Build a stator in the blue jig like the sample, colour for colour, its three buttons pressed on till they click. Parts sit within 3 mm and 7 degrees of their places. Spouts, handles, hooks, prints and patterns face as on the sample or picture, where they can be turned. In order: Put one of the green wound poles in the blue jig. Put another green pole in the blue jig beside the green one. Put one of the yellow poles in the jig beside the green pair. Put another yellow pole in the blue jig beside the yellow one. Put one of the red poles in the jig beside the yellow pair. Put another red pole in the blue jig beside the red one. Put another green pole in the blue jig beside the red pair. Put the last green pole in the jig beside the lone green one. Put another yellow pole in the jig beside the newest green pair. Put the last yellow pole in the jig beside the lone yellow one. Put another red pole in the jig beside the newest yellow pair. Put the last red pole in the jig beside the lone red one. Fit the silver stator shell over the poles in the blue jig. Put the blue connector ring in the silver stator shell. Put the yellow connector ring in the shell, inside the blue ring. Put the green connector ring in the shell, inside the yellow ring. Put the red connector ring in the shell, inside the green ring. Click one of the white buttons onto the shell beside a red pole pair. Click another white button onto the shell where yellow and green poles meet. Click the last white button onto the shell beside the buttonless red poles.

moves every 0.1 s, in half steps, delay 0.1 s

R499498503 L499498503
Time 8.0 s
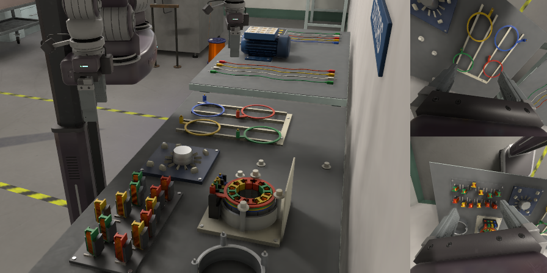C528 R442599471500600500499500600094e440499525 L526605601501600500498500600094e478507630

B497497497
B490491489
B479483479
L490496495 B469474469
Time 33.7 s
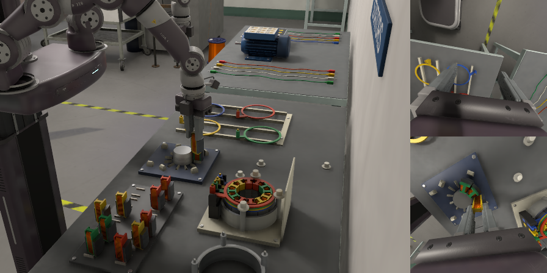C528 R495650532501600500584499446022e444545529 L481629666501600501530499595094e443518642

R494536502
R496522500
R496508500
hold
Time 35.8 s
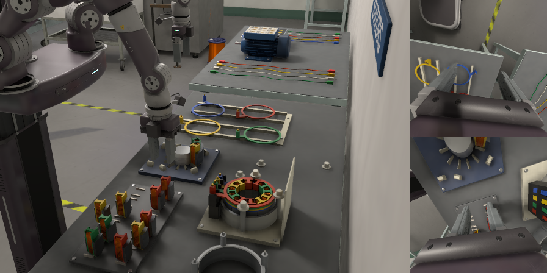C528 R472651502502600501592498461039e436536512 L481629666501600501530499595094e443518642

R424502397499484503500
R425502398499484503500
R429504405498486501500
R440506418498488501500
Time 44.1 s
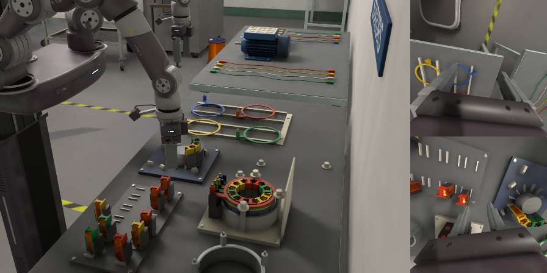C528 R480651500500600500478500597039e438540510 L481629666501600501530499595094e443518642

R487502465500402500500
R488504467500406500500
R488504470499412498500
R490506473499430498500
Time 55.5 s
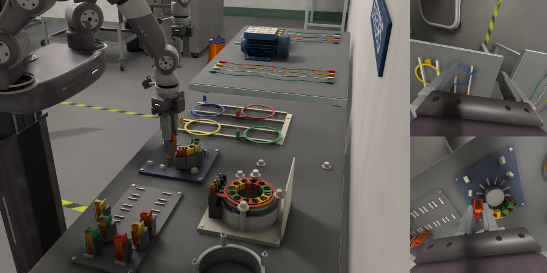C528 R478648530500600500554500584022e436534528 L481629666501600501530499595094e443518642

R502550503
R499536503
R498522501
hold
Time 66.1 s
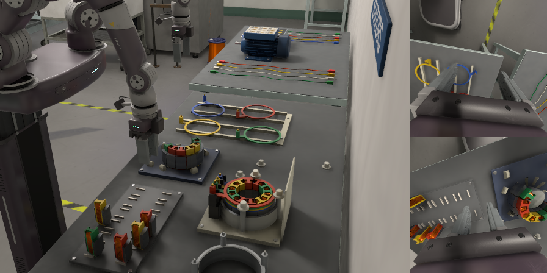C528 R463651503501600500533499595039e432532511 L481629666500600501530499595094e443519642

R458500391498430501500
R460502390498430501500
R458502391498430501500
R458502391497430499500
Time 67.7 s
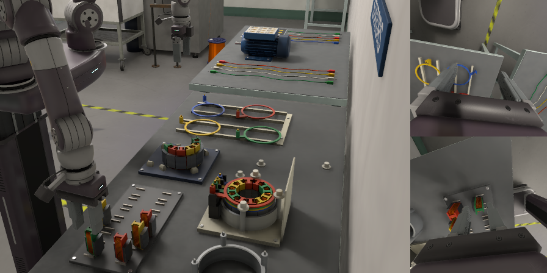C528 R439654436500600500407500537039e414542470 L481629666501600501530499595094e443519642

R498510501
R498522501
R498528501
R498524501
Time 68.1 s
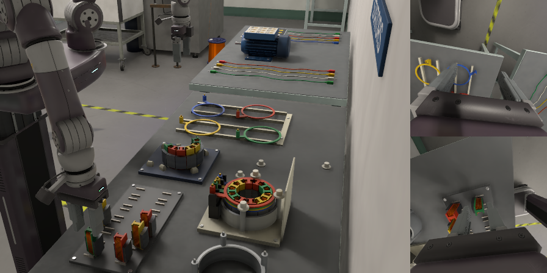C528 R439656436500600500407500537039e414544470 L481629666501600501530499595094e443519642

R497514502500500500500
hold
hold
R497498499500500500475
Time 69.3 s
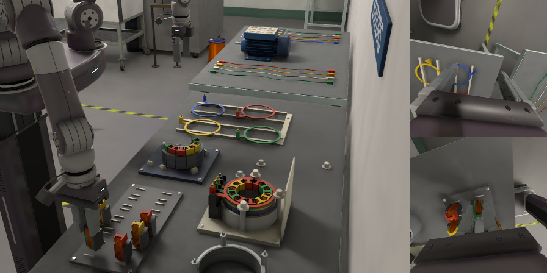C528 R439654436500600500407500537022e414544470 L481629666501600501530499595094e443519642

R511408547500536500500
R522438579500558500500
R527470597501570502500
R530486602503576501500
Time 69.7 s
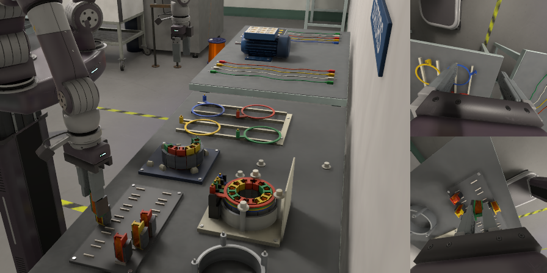C528 R442638447500600499422501563022e412530480 L480629666501600501530499595094e443518642

R530496602502578499500
R530496602502578499500
R528496603502578499500
R528496603502578499500
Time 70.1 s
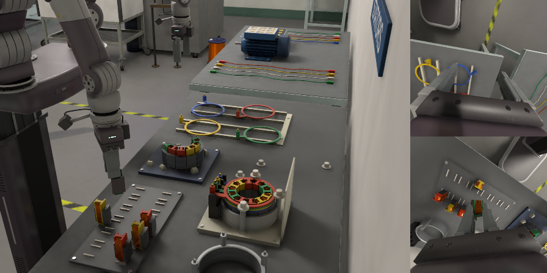C528 R449638468500600499467501594022e416525492 L481629666501600501530499595094e443519642

R528498603502578499500
R528498603503578501500
R530496602503578501500
R530496602502578499500
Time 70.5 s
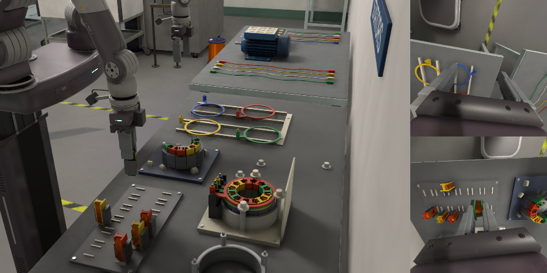C528 R456638490499600500522500597022e420523503 L481629666501600501530499595094e443518642

R530496602502578499500
R528498603502578499500
R530498602502578499500
R530496602502578499500
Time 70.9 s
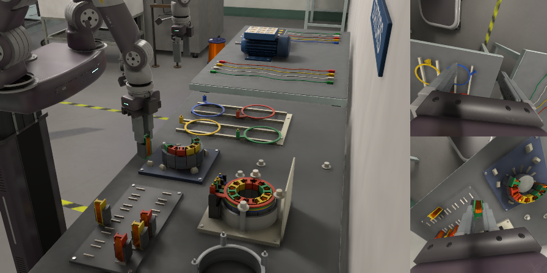C528 R462638511500600500571500571022e424522516 L481629666501600501530499595094e443518642

R529496600502578499500
R529498600500576500500
R526500593500570500500
R523504580501562497500
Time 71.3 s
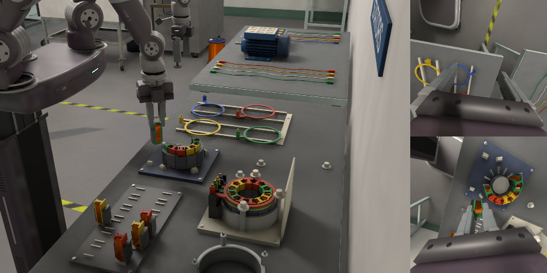C528 R469637532499600500597501524022e427524528 L481629666501600501530499595094e443518642

R516510554501544497500
R508512531502526499500
R501508513
hold
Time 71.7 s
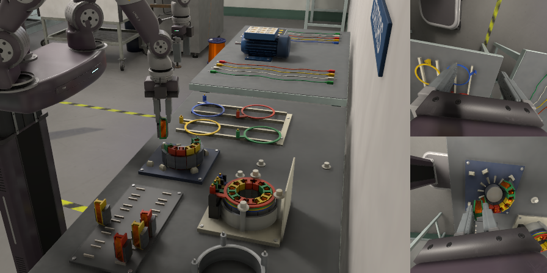C528 R472640542500600500600500496022e430528535 L481629666501600501530499595094e442518642

hold
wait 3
R498496497
hold
hold
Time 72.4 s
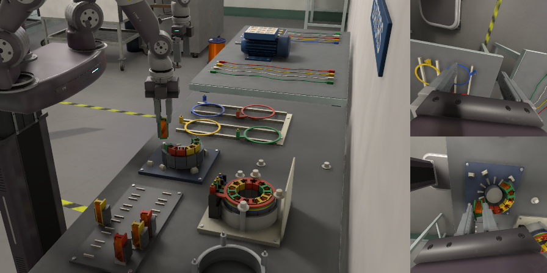C528 R472640542500600500600500496022e430528535 L481629666501600501530499595094e443518642

hold
R499514498
R502532496501502497500
R502552496
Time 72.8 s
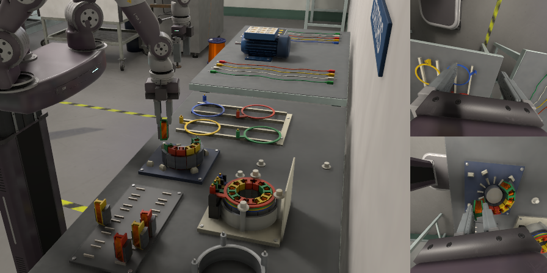C528 R472642542500600500600500496022e431529535 L481629666501600501530499595094e443518642

R505560497
R503560498
R503550498500500500500
R501536497
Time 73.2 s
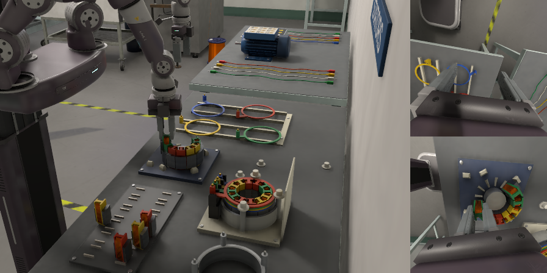C528 R474655542501600501600499495022e437538536 L481629666501600501530499595094e442518642

R501522497
R499508498
hold
hold
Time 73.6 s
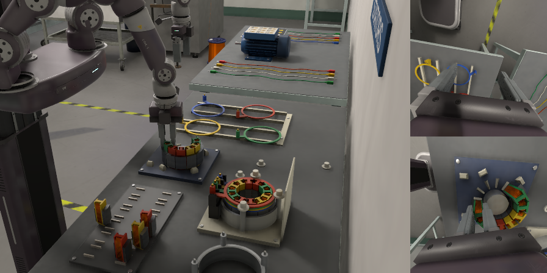C528 R475659542501600501600499495022e439542536 L481629666501600501530499595094e442518642

hold
R496500498500500500517
hold
hold
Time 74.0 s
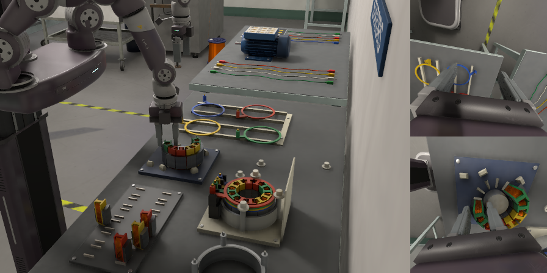C528 R475659542501600501600499495039e439542536 L481629666501600501530499595094e443518642

hold
R498488497
R496468493
R484456468500504500500
R463460424500508500500
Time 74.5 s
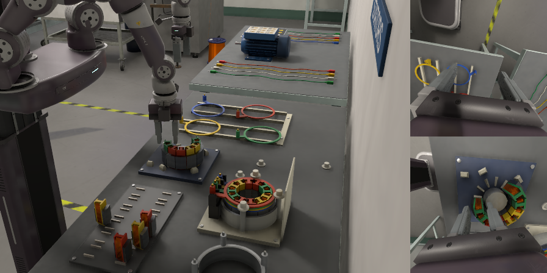C528 R474655541501600501600499495039e438540535 L481629666500600501530499595094e442518642

R448474390500510500500
R441488376500512500500
R440498374498512501500
R439502375498512501500
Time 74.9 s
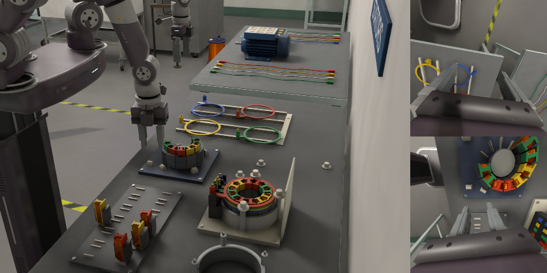C528 R464651518501600501599499487039e433532523 L481629666501600501530499595094e443518642

R439502375498512501500
R440500374498512501500
R439502373498512501500
R438502374498512501500
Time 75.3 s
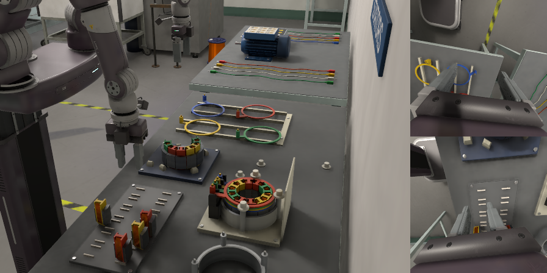C528 R452651493501600501598499479039e427531505 L481629666500600501530499595094e443519642

R440504377497512502500
R445504385497512502500
R456508409498510501500
R471510440
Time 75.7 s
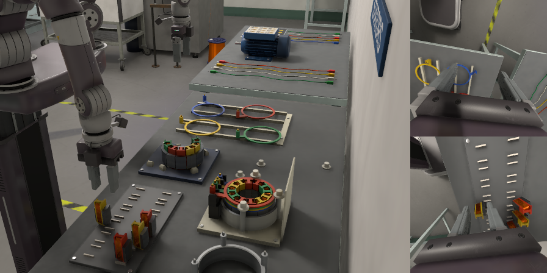C528 R441652469501600501596499471039e419532489 L481629666501600501530499595094e443519642

R484510468
hold
R498502497
R497500499498502501500
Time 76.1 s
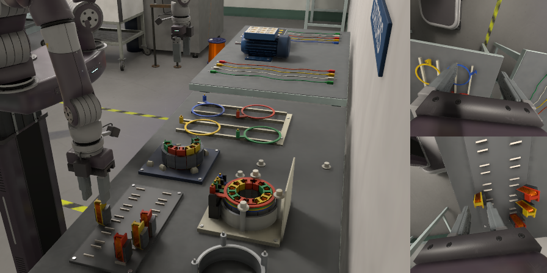C528 R438654463501600500595500470039e416534483 L481629666501600501530499595094e443519642

hold
hold
hold
R500510500
R501524502500498500500
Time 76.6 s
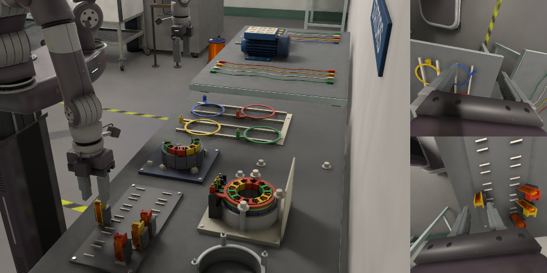C528 R438654463500600500595500469039e416534483 L481629666501600501530499595094e443519642

R500528500
R500524500
R500514500
hold
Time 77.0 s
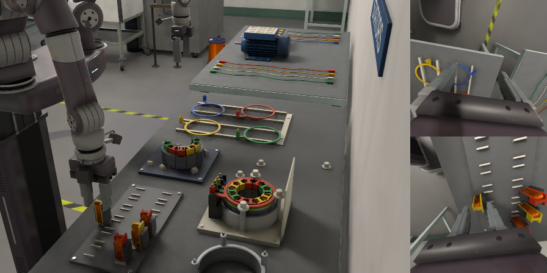C528 R438659463500600500595500470039e419538482 L481629666501600501530499595094e443519642

hold
hold
R497498499
R497498499499500498475
hold
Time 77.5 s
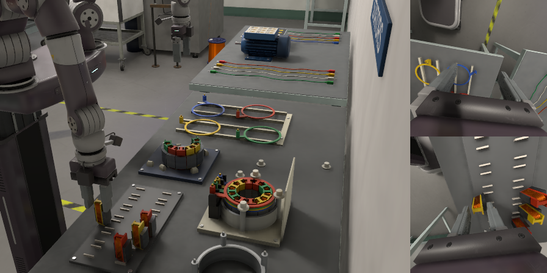C528 R438660463500600500595500470039e419539481 L481629666501600501530499595094e443519642

hold
hold
R498496501500498500500
R502486511500490500500
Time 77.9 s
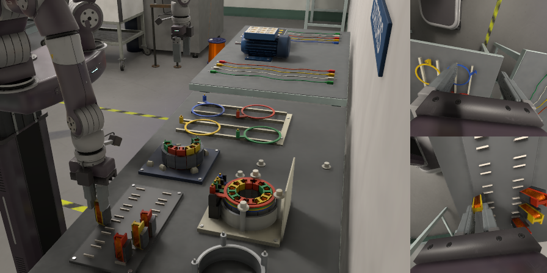C528 R438660463501600499595499470022e419539482 L481629666501600501530499595094e443519642

R508474523500478500490
R520466549500454500500
R530464573500430500500
R536466586500418500500
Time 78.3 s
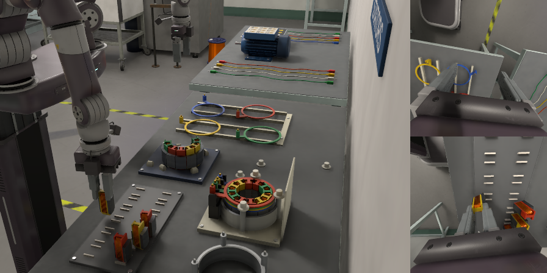C528 R441655470500600499600500494022e419535486 L481629666501600501530499595094e443518642

R536468589503414501500
R536470589503414501500
R536472589502414499500
R536472589502414499500
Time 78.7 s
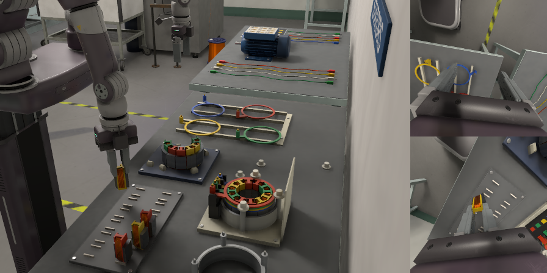C528 R449649488500600499585500552022e423529499 L481629666501600501530499595094e443519642

R536470589502414499500
R536470589502414499500
R536472589502414499500
R537472588503414501500
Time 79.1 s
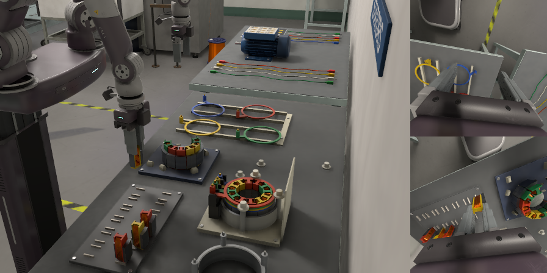C528 R457644507501600500539500592022e425526513 L481629666501600501530499595094e443518642

R537472588501414502500
R536474589502414499500
R536478589502414499500
R536486589502412499500
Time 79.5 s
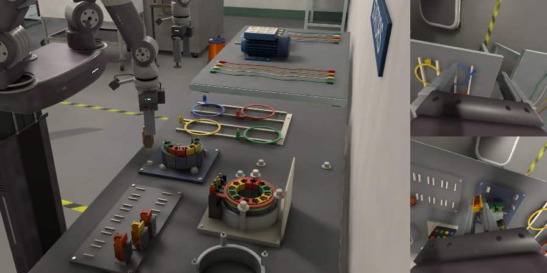C528 R465639525500600500479500598022e426524524 L481629666501600501530499595094e443518642

R537492588502414499500
R534498583502420499500
R529502571502430499500
R521508551502450499500
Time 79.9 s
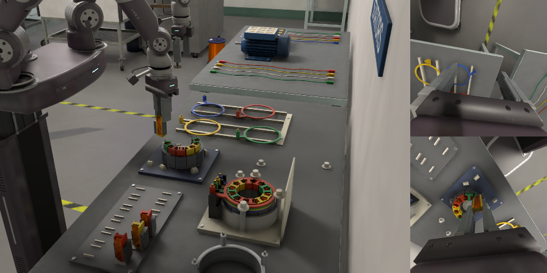C528 R473638543500600500428500569022e429527534 L481629666501600501530499595094e443518642

R511512528502470499500
R505508511502486499500
hold
R497496499500500500500
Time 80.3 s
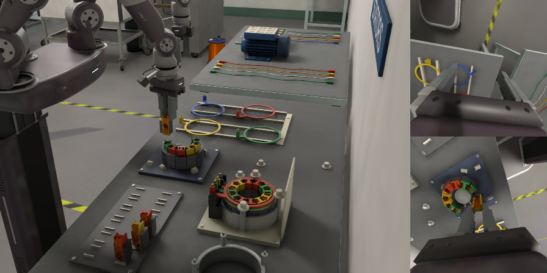C528 R475640549500600501415500553022e431530539 L481629666501600501530499595094e442518642

R497496499
hold
R499500498
R501514497
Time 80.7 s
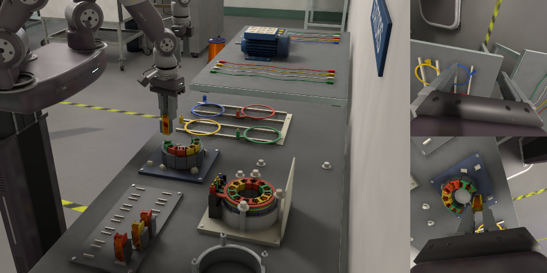C528 R475640549500600500416500554022e431530539 L481629666501600501530499595094e442518642

R501530494
R501550494
R501560494
R503560493
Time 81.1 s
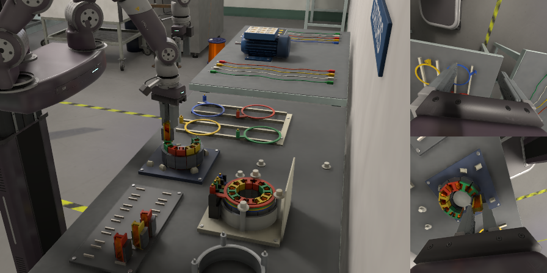C528 R476648548500600500416500554022e434535539 L481629666501600501530499595094e442518642

R503550493
R501534494
R500520496
R496508498
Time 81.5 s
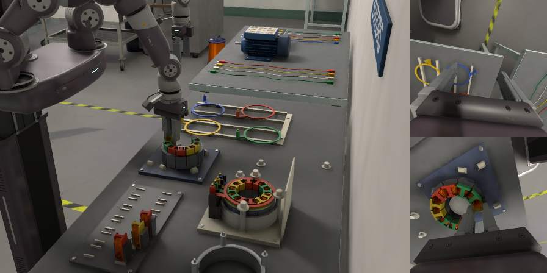C528 R477658547500600500416500554022e439543539 L481629666501600501530499595094e442518642

hold
hold
hold
R499500498500500500517
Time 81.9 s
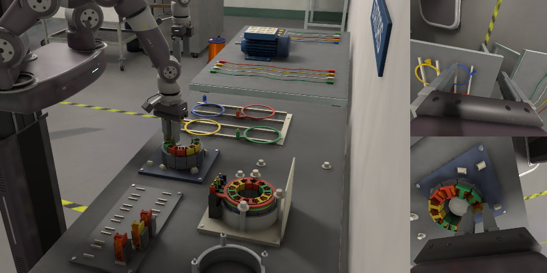C528 R477659547500600500416500554022e439544539 L481629666501600501530499595094e442518642

hold
hold
hold
R496488498500502500500
R497470495500504500500
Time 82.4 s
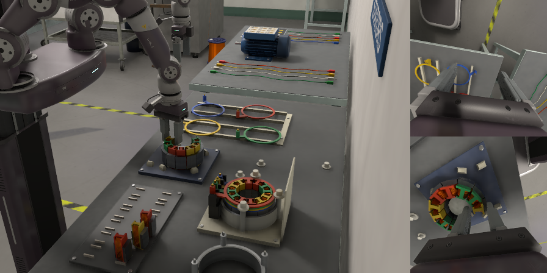C528 R477659547500600500416500554039e440544539 L481629666501600501530499595094e442518642

R494460473500520500500
R490460440500544500500
R488470415500566500500
R487486402500576500500
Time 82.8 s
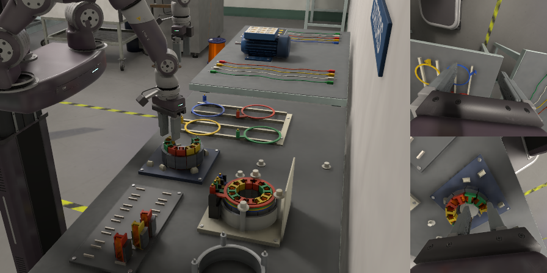C528 R476652539500600500429500571039e437538535 L481629666501600501530499595094e442518642

R486496397500578500500
R486500397498578501500
R487500399498580501500
R486500397498580501500
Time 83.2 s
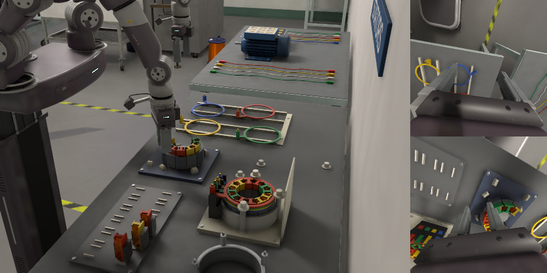C528 R474651518500600501478499598039e436536522 L481629666501600501530499595094e443518642

R486500397500580500500
R486500397500580500500
R488500396498580501500
R488500396497578499500
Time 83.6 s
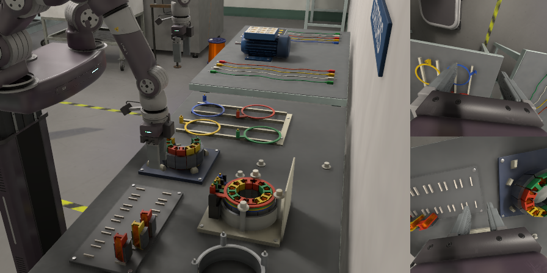C528 R471651497500600501535499594039e434536509 L481629666501600501530499595094e443519642

R486500397497578499500
R486500397498580501500
R486500397498580501500
R488500396497580499500
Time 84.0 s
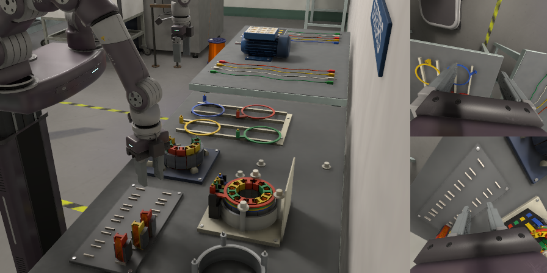C528 R468651476500600501580499560039e431539496 L481629666501600501530499595094e443519642

R486502397497580499500
R486502397500578500500
R487502402500574500500
R489502409497568499500
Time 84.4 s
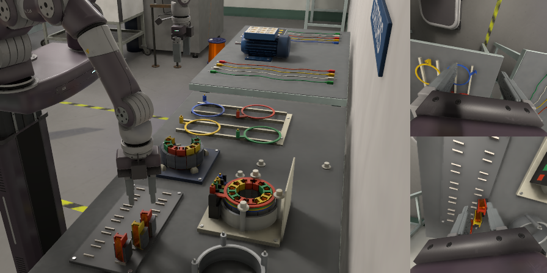C528 R466652455500600501600500508039e428543485 L481629666501600501530499595094e443519642

R491506430497554499500
R494510454498536501500
R496510476498518501500
hold
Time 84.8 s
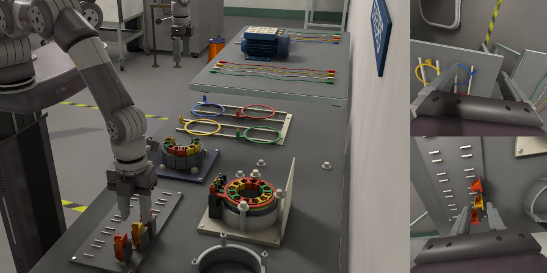C528 R464653442500600501596500473039e426549477 L481629666501600501530499595094e443518642

R498500501499502498500
hold
hold
R497512499
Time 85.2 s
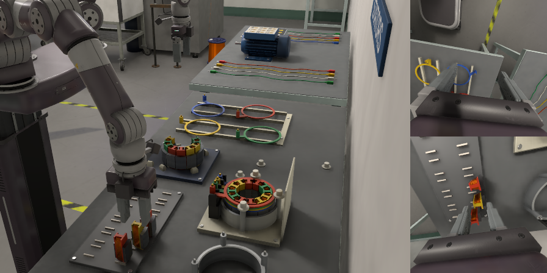C528 R464654441500600500596500472039e426550476 L481629666501600501530499595094e442518642

R497526499500502500500
R497530499500504500500
R498524501500504500500
R498512501
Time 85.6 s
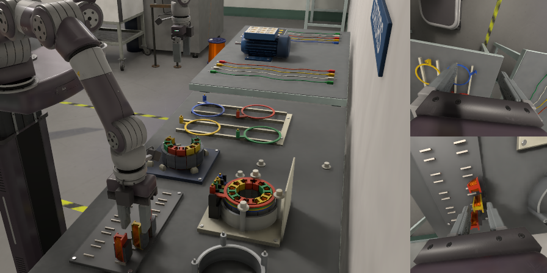C528 R464659441500600500595500470039e427553475 L481629666501600501530499595094e443518642

hold
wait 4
R498500501
hold
R498498501
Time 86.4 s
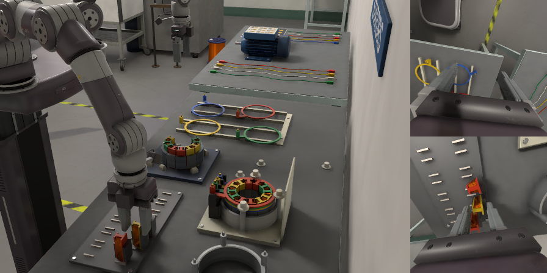C528 R464660441500600500595500470039e427554475 L481629666501600501530499595094e443518642

hold
hold
R498498501500500500475
hold
hold
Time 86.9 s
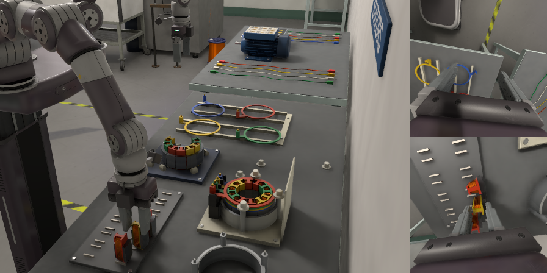C528 R464660442500600500595500470021e427554475 L481629666501600501530499595094e442518642

hold
R498488501
R498468501
R499436503499498498500
R500400512499494498500
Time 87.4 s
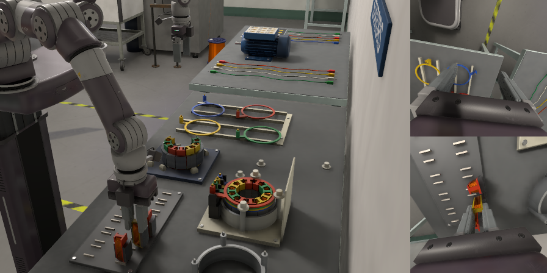C528 R464658442500600500595500470022e427553476 L481629666501600501530499595094e442518642

R503398538500478500500
R508424576501454502500
R512460604501438502500
R517482615501430502500
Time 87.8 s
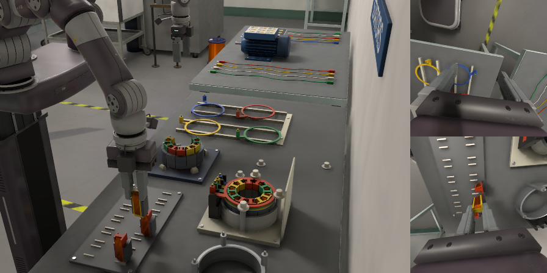C528 R465640450501600499599499486022e424538483 L480629666501600501530499595094e442518642

R516494618503428501500
R514496617502428499500
R514496617502428499500
R513496620503428501500
